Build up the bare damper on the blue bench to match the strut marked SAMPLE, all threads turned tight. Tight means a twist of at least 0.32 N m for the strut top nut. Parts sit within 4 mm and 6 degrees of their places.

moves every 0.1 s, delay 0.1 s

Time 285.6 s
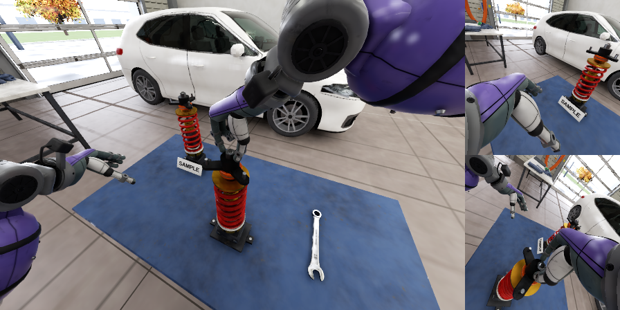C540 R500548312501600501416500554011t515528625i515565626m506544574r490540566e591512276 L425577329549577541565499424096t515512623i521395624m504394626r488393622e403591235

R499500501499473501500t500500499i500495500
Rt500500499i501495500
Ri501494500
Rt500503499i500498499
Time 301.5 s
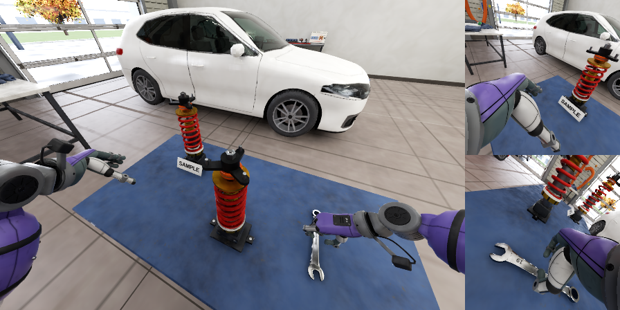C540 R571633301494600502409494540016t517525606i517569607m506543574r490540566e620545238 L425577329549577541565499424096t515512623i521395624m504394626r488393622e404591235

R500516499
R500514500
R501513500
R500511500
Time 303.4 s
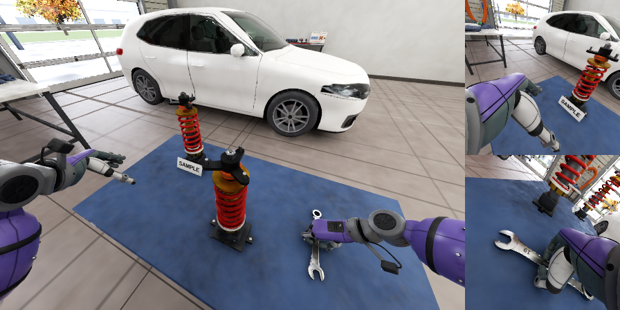C540 R571641301495600502408494539006t517532605i518561607m506543570r490540562e618550239 L425577329549577541565499424096t515512623i521395624m504394626r488393622e404591235

Rt501505498m500500497r500500497
hold
R499502499m500500497r500501497
R499500499
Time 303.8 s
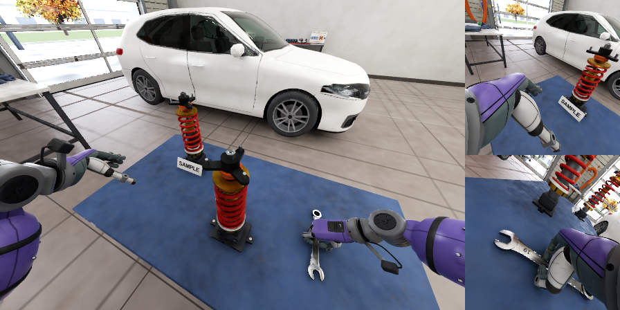C540 R571641301495600503408494539005t518532605i518561608m506543567r490541559e618550239 L425577329549577541565499424096t515512623i521395624m504394626r488393622e404591235

R499497499m500500497r500501498
R499494499
R499493500
Rt499502499i501495498m500501500r500501500
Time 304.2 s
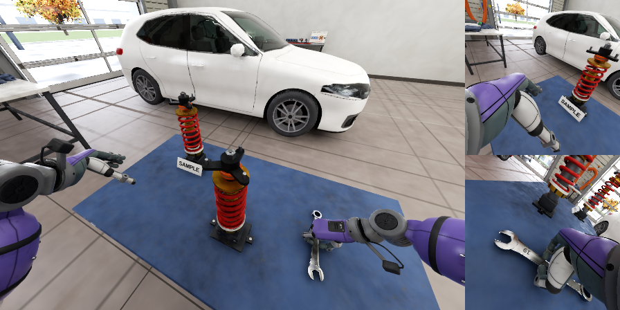C540 R571639301495600502408494539005t518532606i518561608m506543564r490542557e619548239 L425577329549577541565499424096t515512623i521395624m504394626r488393622e404591235

Rt499501499m500501502r500501501
R500499500r500500502
Rm500500503r500499503
hold
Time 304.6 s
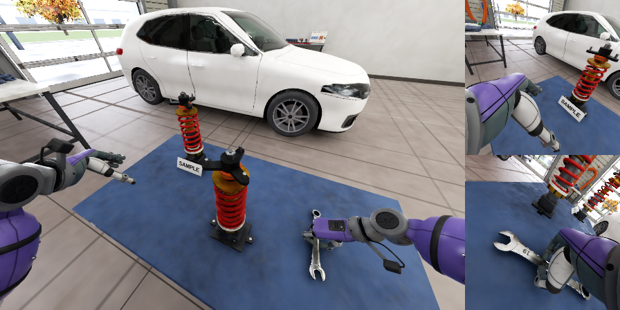C540 R571639301494600502408494539006t518531607i518561608m506544566r490542559e619548239 L425577329549577541565499424096t515512623i521395624m504394626r488393622e404591235

hold
Rm500500501
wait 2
R500499500
R500495500
R500490500e502492500
R500483501e503489499
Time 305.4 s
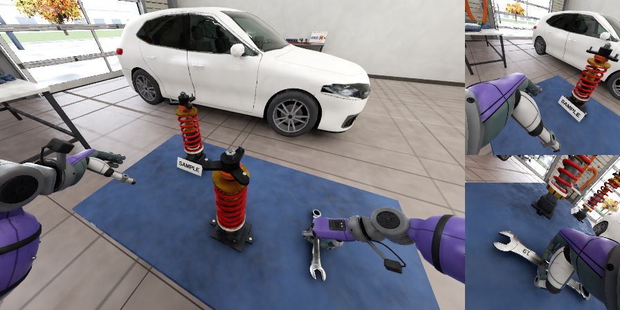C540 R571637301494600502408494539006t518531607i518561608m506544568r490541560e619547238 L425577329549577541565499424096t515512623i521395624m504394626r488393622e404591235

R499476502500499500500e504487497
R495468504500498500500e504485497
R492463508500497500500e502483502
R488459513500496500500
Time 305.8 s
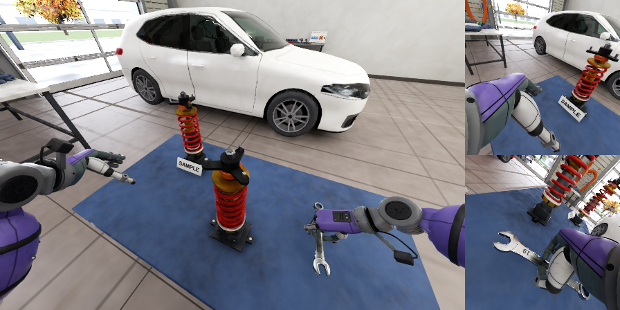C540 R569624302494600502407494537006t518531607i518561608m506544568r490541560e621540238 L425577329549577542565499424096t515512623i521395624m504394626r488393622e403591235

R485455517500495499500
R483454518499494499500
R482453519500494499500
R482454518500494500500e493482518
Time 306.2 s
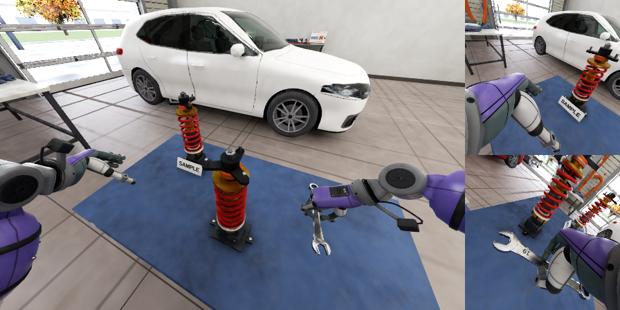C540 R562605310496600502404495529006t518531607i518561608m506544568r490541560e619534243 L425577329549577541565499424096t515512623i521395624m504394626r488393622e404591235

R483452519500493500500e491480520
R483453519500493499500e489480521
R483453519500494499500e488483521
R483453519500494499500e486483522
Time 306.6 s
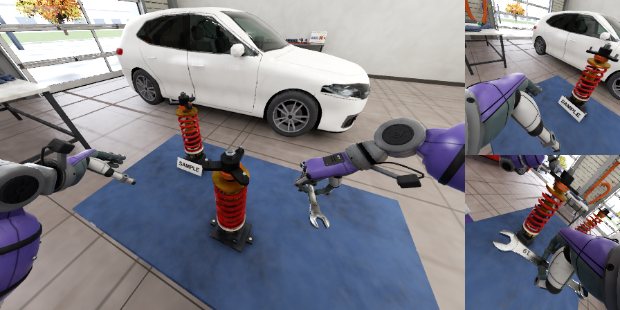C540 R555585318496600502402496519006t518531607i518561608m506544568r490541560e615526252 L425577329549577541565499424096t515512623i521395624m504394626r488393622e404591235

R483453518499494499500e484481522
R482453518500494500500e482479521
R483454518500494500500t500503497i501496498e480479521
R483454518500494499500
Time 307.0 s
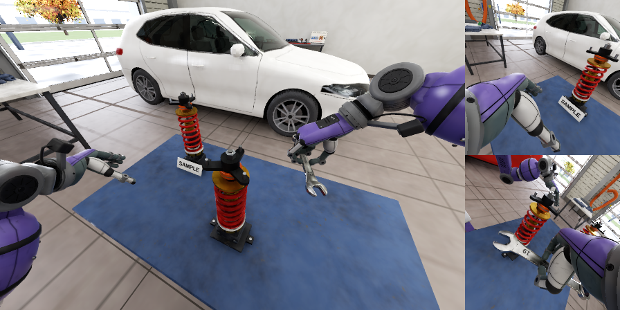C540 R547564326497600501401497510006t518531607i518561608m506544568r490541560e607517262 L425577329549577541565499424096t515512623i521395624m504394626r488393622e404591235

R482454518500494499500
R481454518500494499500
R480456519500494499500e466480523
R474459519500493499500e459478523
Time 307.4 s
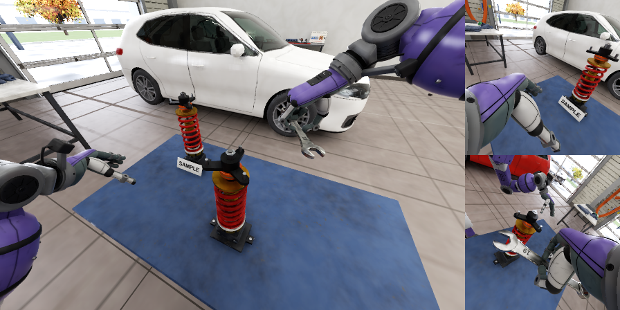C540 R540545334498600500400498501006t518532606i518561608m506544568r490541560e595509272 L425577329549577541565499424096t515512623i521395624m504394626r488393622e404591235

R467464518500492499500
R459475516500492499500
R453486514501491499500
R451500510501492499500
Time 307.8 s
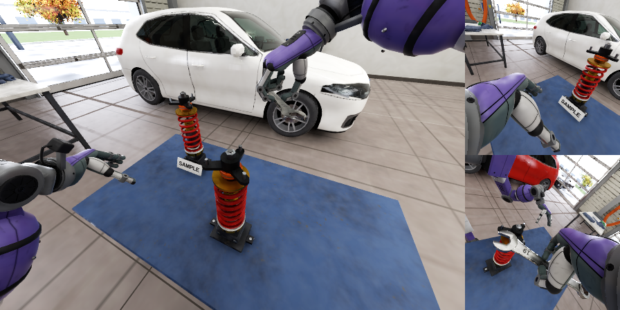C540 R523533341499600500401499488006t518532606i518561608m506544568r490541560e573504282 L425577328549577541565499424096t515512623i521395624m504394626r488393622e403591235

R451510507501493499500e455503514
R451518505501493499500e456506512
R453522503501494499500
R455524502500494499500
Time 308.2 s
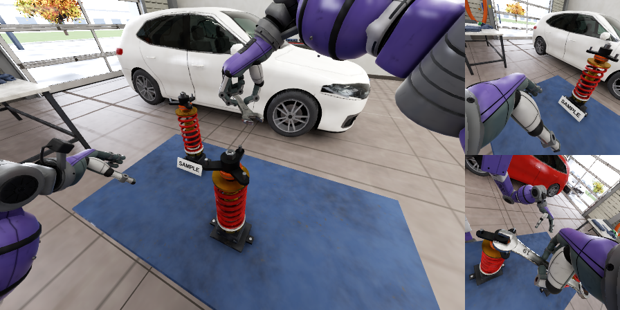C540 R502540344501600501402501478006t518532606i518561608m506544568r490541560e554507288 L425577329549577541565499424096t515512623i521395624m504394626r488393622e404591235

R459521502500495500500
R467517501501496500500
R478511501501497500500
R489506501
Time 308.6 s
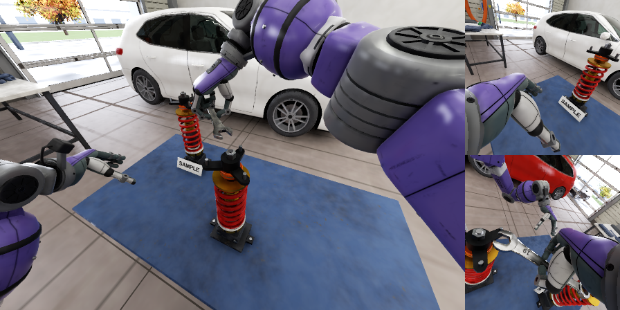C540 R488548344501600501404501472006t518532606i518561608m506544568r490541560e537513289 L425577329549577541565499424096t515512623i521395624m504394626r488393622e404591235

hold
hold
hold
hold
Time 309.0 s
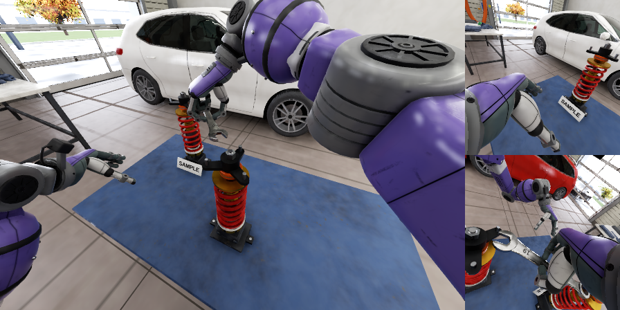C540 R487548345501600501404501471006t518532606i518561608m506544568r490541560e536513289 L425577329549577541565499424096t515512623i521395624m504394626r488393622e404591235

hold
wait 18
R500502496501497500500
R499505491501495501500
R500505490501495502500
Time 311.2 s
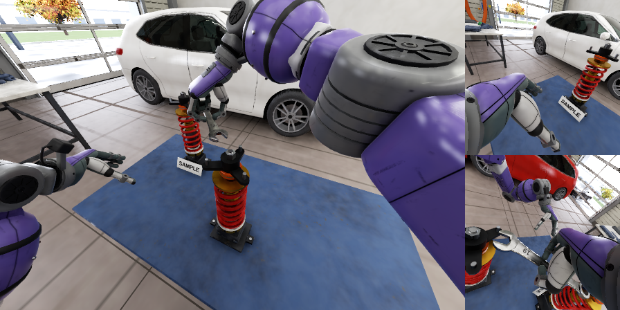C540 R487549343501600502405502468006t518532606i518561608m506544568r490541560e540513289 L425577329549577541565499424096t515512623i521395624m504394626r488393622e404591235

R500504492501496502500
R501503492501497502500
R502503490
R504502490
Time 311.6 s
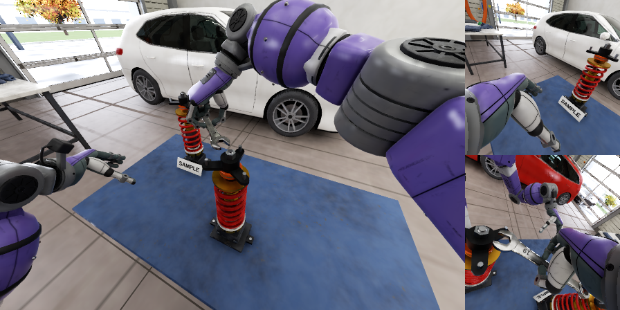C540 R487551340498600504407500464006t518532606i518561608m506544568r490541560e549514290 L425577329549577541565499424096t515512623i521395624m504394626r488393622e404591235

R504502491
R503501494
R502500496
R504499498500501500500
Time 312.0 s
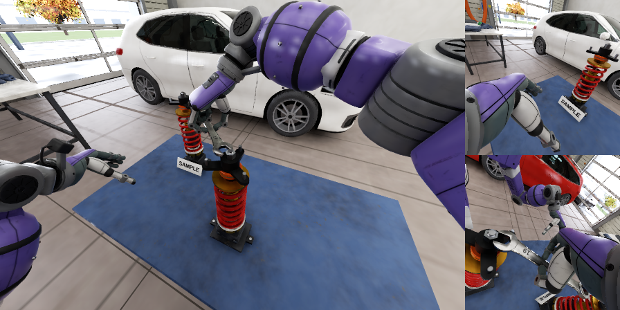C540 R488552336498600504407499464006t518532606i518561608m506544568r490541560e554514289 L425577329549577541565499424096t515512623i521395624m504394626r488393622e404591235

R507499501500504500500
R510499502500507500500
R512500503500510500500
R512500502500512500500
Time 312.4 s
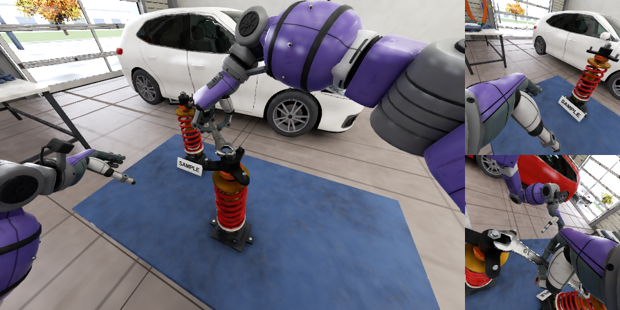C540 R491552337498600504404500471006t517532606i518562608m506544568r490541560e560513288 L425577328549577541565499424096t515512623i521395624m504394626r488393622e404591235

R512499501500512500500
R511498499500511500500
R510499498500510500500
R509499499500508500500e515494494
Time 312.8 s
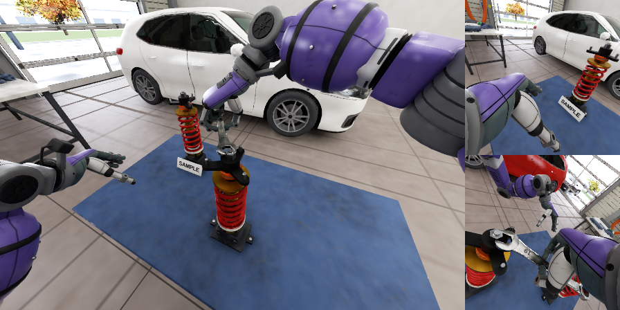C540 R496552337499600504401500487006t517532606i518562608m506544568r490541560e568512287 L425577329549577541565499424096t515512623i521395624m504394626r488393622e404591235

R507500499500506501500e512494495
R502499497500502501500e506498498
R499499495500498500500e501500500
R497499492500496499500
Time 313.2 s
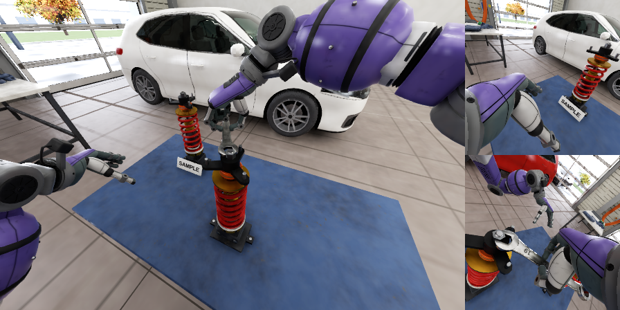C540 R498552337498600504400499494006t517532606i518562608m506544568r490541560e571511285 L425577328549577541565499424096t515512623i521395624m504394626r488393622e403591235

R498500493500497500500
R499500496
hold
R500499499
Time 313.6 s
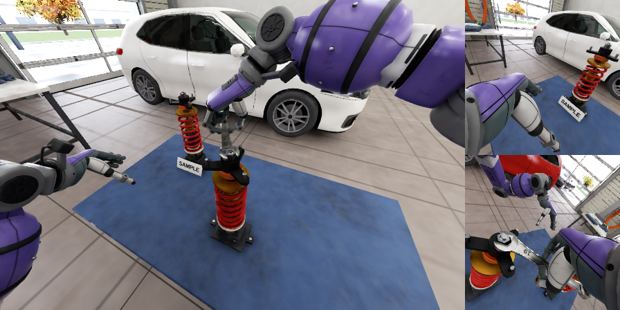C540 R497552335498600504400499490006t517532606i518562608m506544568r490541560e571511285 L425577328549577541565499424096t515512623i521395624m504394626r488393622e404591235

hold
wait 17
R501499500500501500500
R504499500500505500500i500496499m500500501r500500501
R508499500500510500500
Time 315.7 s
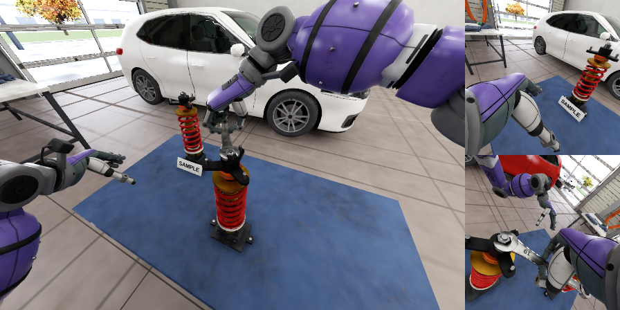C540 R498552335498600504400499493006t517532606i518562608m506544568r490541560e572511285 L425577328549577541565499424096t515512623i521395624m504394626r488393622e404591235

R511499500500513500500
R511499500500514500500
R511499499500513499500
R511499499500512499500e513489490
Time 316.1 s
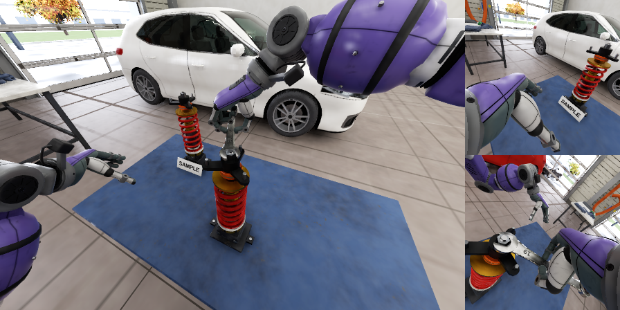C540 R502552335500600504401499513006t517532606i518562609m506544568r490541561e579508281 L425577328549577541565499424096t515512623i521395624m504394626r488393622e404591235

R508500499500508500500
Ri501493497
Ri501492496
Rt500502498i502491495m500500499r500500499
Rt500503498
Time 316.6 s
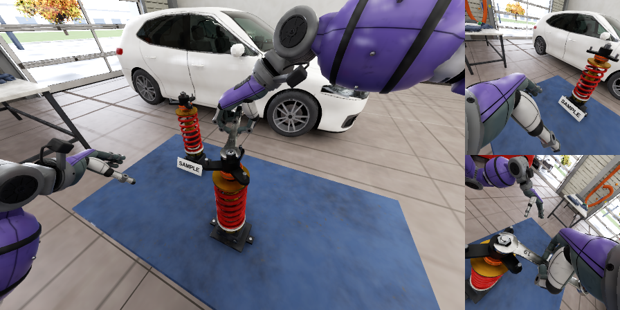C540 R503552334500600504402499520006t518533605i518563610m506544568r490541560e581506280 L425577328549577541565499424096t515512623i521395624m504394626r488393622e404591235

Rt500505498i502488494m500500498r500500498
R503499500500502500500t500506498
R505499500500505500500i502487494m500500498r500501498
R506500500500505500500t501507497i503487493
R505500500t501508497i503486493m500500498
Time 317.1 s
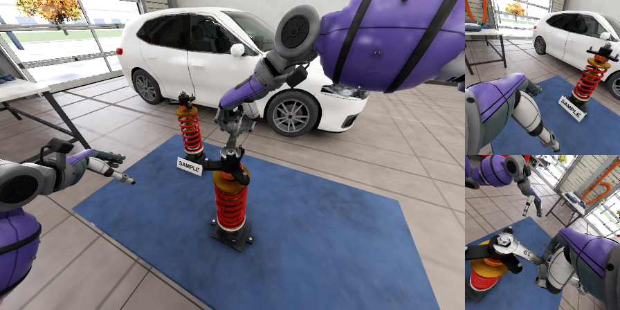C540 R504552334500600504403499525006t517533605i518563610m506544566r490542558e582505279 L425577328549577541565499424096t515512623i521395624m504394626r488393622e404591235

R503500500500501500500t501509496i503486492r500500499
hold
Ri502485491m500501498r500501498
hold
hold
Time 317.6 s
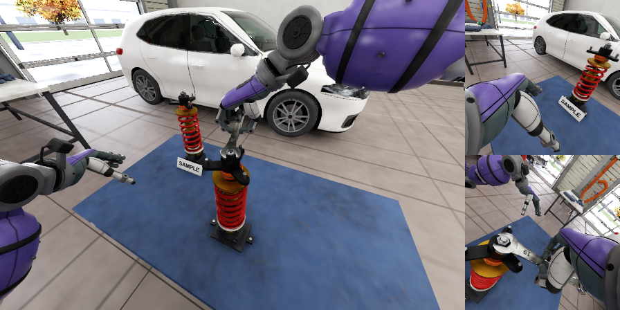C540 R505552334500600503403499526006t517533605i518563610m506545563r490543556e582505279 L425577328549577541565499424096t515512623i521395624m504394626r488393622e404591235

R505500499501503500500
R507500499501506500500
R506499499500505500500
hold
R503500500
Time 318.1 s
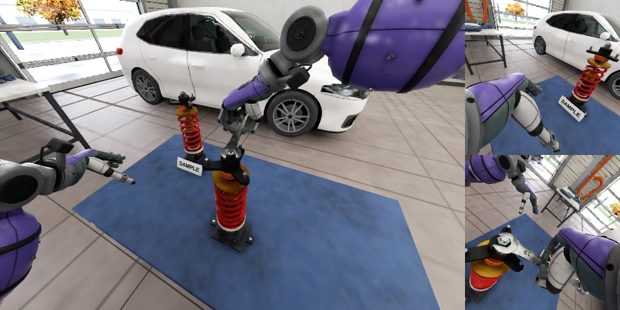C540 R506552334500600504405499531006t517533605i518563610m506545563r490543556e584504277 L425577328549577541565499424096t515512623i521395624m504394626r488393622e404591235

hold
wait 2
R505500499500503500500
R507500499500506500500
R506500499500505500500
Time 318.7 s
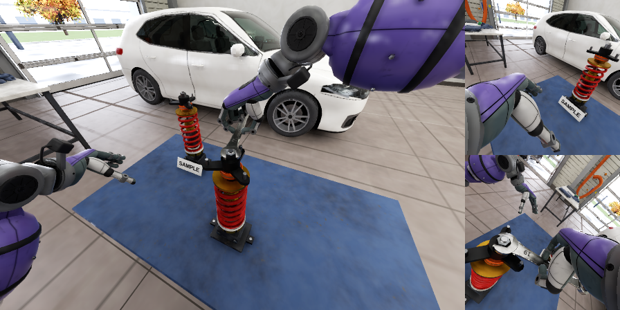C540 R507552334500600504406499534006t517533605i518563610m506545563r490543556e585503276 L425577328549577541565499424096t515512623i521395624m504394626r488393622e404591235

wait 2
Rt501508497i503484490
hold
R504500499501502500500
R507500498501505500500
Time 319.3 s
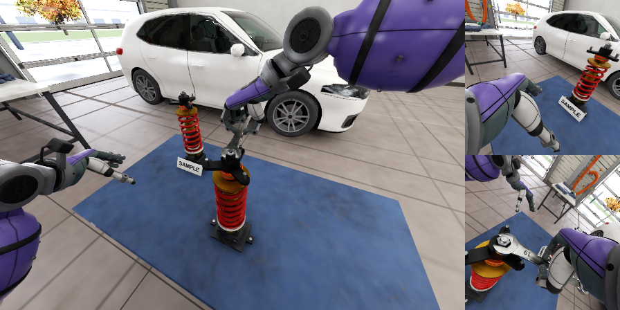C540 R507552333501600504407499537006t517533605i517563610m506545563r490543556e586502276 L425577328549577541565499424096t515512623i521395624m504394626r488393622e404591235

R508500498500505500500e504492494
R505500499500503500500e502494496
hold
hold
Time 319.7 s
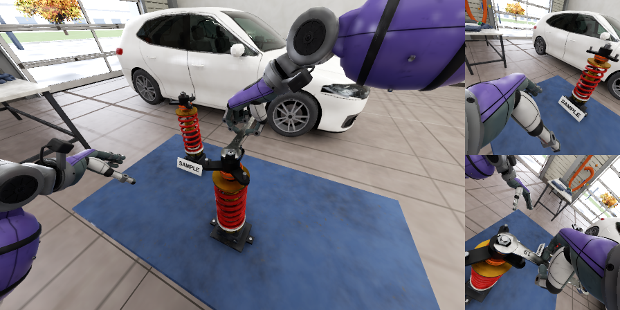C540 R509552333501600504410499543006t517533605i517563610m506545563r490543556e586500274 L425577328549577541565499424096t515512623i521395624m504394626r488393622e404591235

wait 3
R503499499
R505499498500503500500
R507500498500506500500
R506500498500505500500
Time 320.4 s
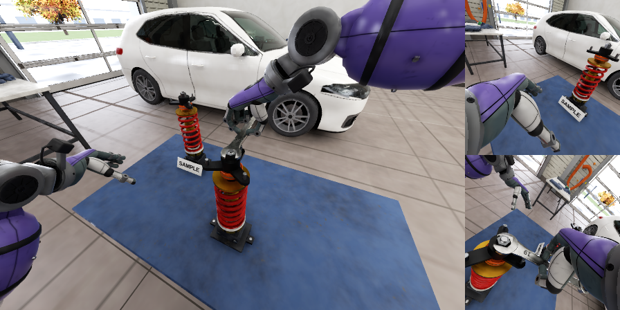C540 R509552333501600504412499547006t517533605i518563610m506545563r490543556e587499273 L425577328549577541565499424096t515512623i521395624m504394626r488393622e404591235

Rt501507498
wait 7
Ri503483489
hold
R503500499500499500500t501505498i503484489
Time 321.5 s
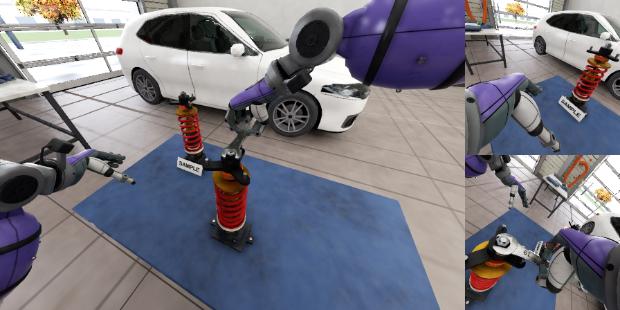C540 R510552333501600504412499548005t517534606i519563610m506545563r490543556e587499273 L425577328549577541565499424096t515512623i521395624m504394626r488393622e404591235

R502500499500497500500t500505499i502484490
R501500499500495500500t500504499i501485490
R499500500500495500500
R499500503i502486491
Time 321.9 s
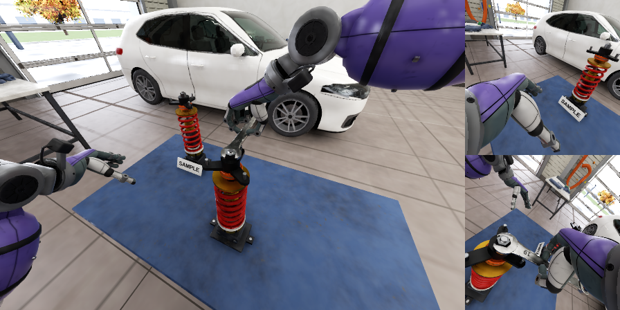C540 R509552333501600503410499544006t517533606i518562609m506545563r490543556e587501274 L425577328549577541565499424096t515512623i521395624m504394626r488393622e404591235

R500500506
R502500511501501500500
R503499515501504500500
R504497519501505500500t499505498i502490493
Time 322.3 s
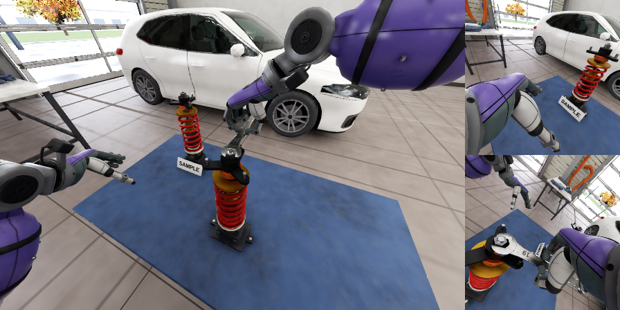C540 R508552336501600503411500545007t518531607i518561609m506545563r490543556e585501276 L425577329549577542565499424096t515512623i521395624m504394626r488393622e404591235

R505494522501504500500t499503499i502493496m500499502r500499502
R510490523e493500504
R515486521t499505498m500499504r500499503e495500503
R525488514t500506497i501494497m500500502e505502498
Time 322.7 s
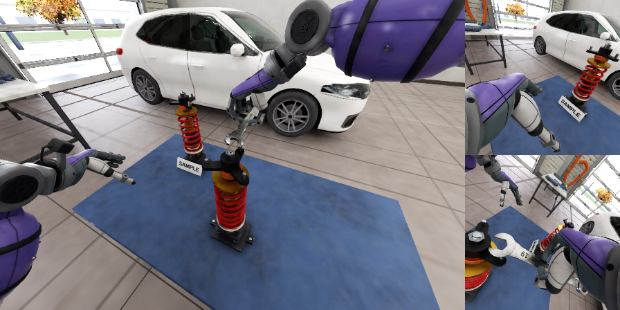C540 R513548344501600504412499548006t518530608i519559608m506544565r490542558e582501277 L425577328549577541565499424096t515512623i521395624m504394626r488393622e404591235

R536495506t500507496e517506493
R543503501i500493496m500500499e525510489
R542511496500499500500t500508495r500500499e527511486
R538519491e527512485
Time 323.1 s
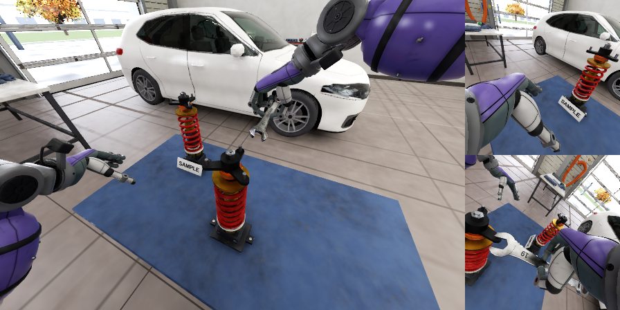C540 R529549345501600504412499548006t518530608i518559607m506544566r490542559e591505273 L425577328549577541565499424096t515512623i521395624m504394626r488393622e403591235

R533524487500499500500t500510494i501492496m500501498r500501498e527512483
R528529484500499500500
R524532483
R521534481499499500500
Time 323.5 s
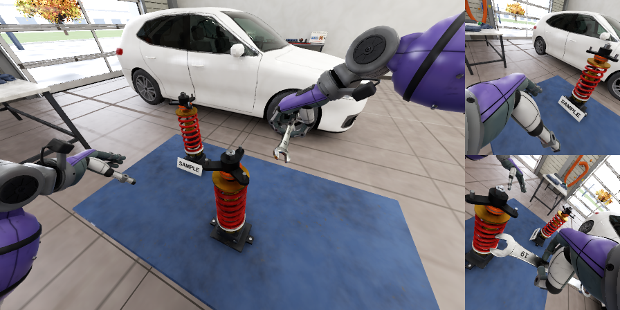C540 R542561339501600504411499547006t517531608i518559607m506545564r490543557e603512265 L425577329549577541565499424096t515512623i521395624m504394626r488393622e404591235

R517535481
R515537480500499500500i501493497m500500499r500500499e517513483
R515536480500499500500
R515537479
